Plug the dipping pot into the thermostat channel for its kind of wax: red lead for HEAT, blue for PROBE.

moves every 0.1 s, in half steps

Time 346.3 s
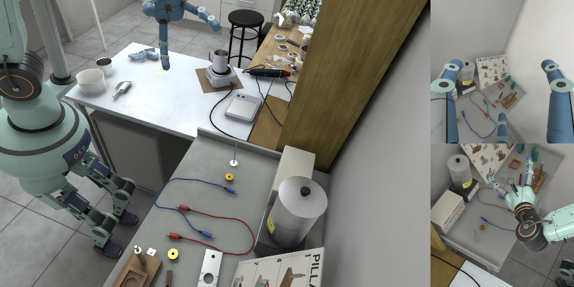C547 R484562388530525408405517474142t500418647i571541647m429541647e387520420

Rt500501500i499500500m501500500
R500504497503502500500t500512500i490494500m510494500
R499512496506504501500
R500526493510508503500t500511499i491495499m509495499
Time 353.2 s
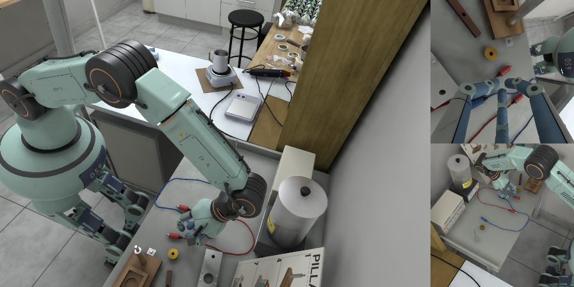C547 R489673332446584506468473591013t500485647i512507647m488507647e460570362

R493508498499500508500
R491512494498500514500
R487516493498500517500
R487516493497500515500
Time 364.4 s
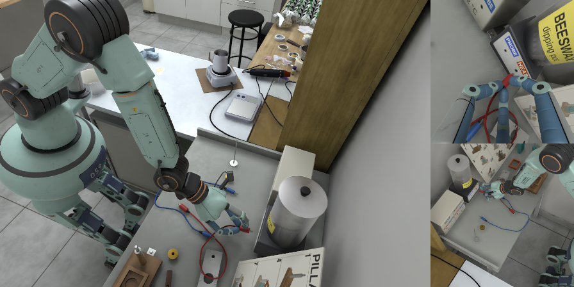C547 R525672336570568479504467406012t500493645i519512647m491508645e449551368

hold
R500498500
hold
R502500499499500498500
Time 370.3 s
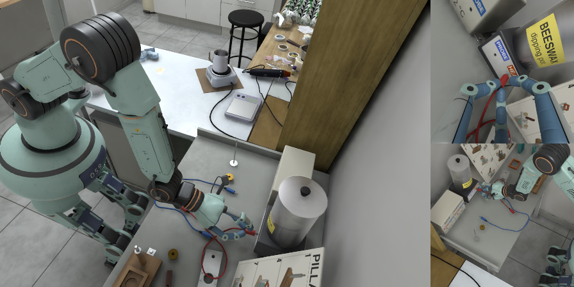C547 R528672333584548475499456410014t500488647i519512647m489503645e454559364

R506498498t500504499
R498500501
R492502503
R488502504m507495496
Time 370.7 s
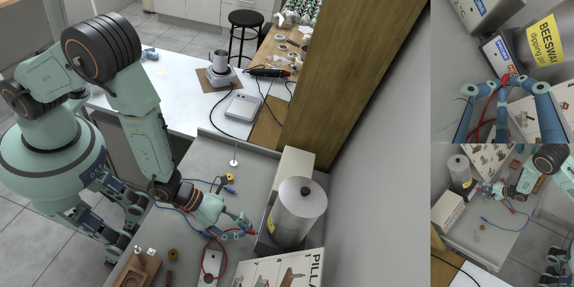C547 R527672334584548475498456410013t500488647i519512647m492505645e454559364

Rt500504498m505494496
R497500502
hold
R500500500
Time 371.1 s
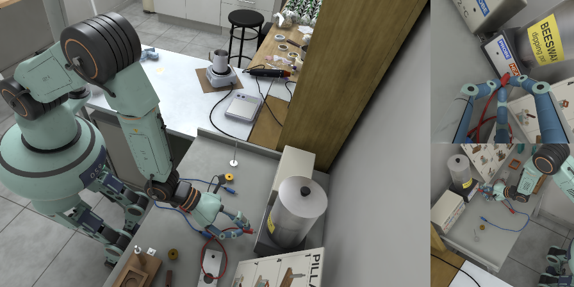C547 R526672334584547475498456410013t500488647i519512647m491505645e454559364

hold
R498502501501502504500
R497504502503504508500
R498504501502504506500
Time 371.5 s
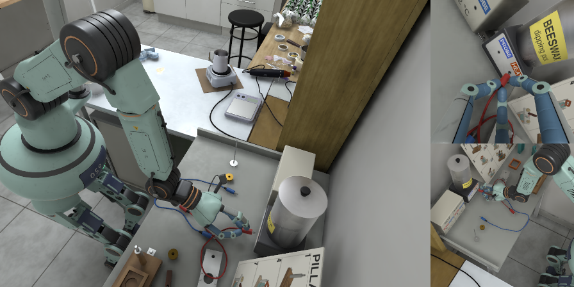C547 R526673334582551474498457410013t500488647i519512647m491505645e453558365

hold
R500500500
hold
hold
R504500499501502502500
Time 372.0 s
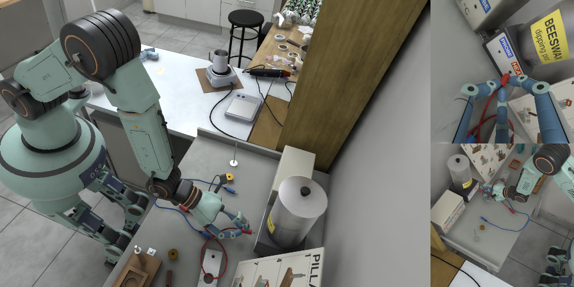C547 R526673334582551474498457410013t500488647i519512647m491505645e453558365

R509500496
R511500494501502502500
R511500494
R509500496
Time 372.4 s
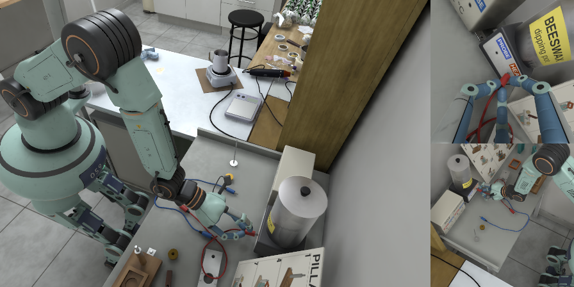C547 R528673333581552473497458409014t500488647i519512647m491505645e454558365

R509500496
R514498495
R514496495
R511498494
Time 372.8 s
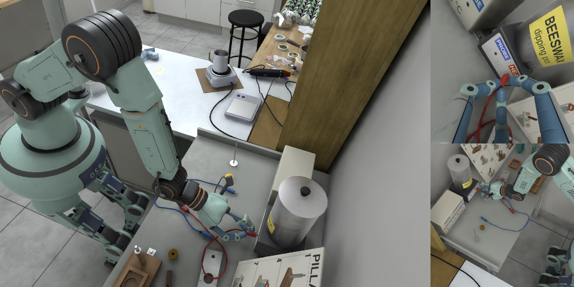C547 R529673333581553473497458409014t500488647i519512647m490503645e454558365

R511498494m507496496
R509498496
hold
hold
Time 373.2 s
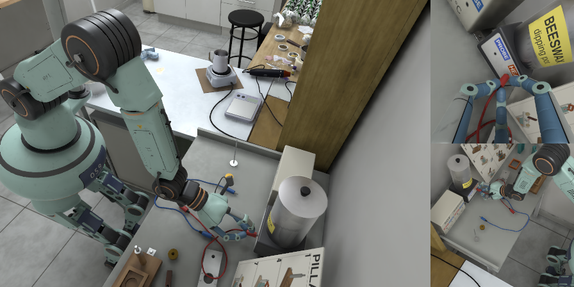C547 R529673333581553473497458409014t500488647i519512647m490503645e454558365

R512498493498498497500
R516498491498496494500
R519498488497496492500
R521498489497496492500m508497496
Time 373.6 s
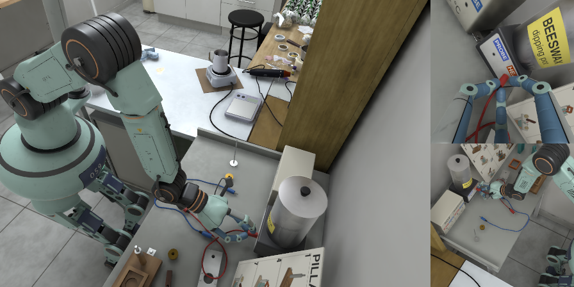C547 R530673332583550475499457410015t500487647i519512647m490503645e454559364

Rm507496496
R517500492499500496500
R517500492
hold
R515500493
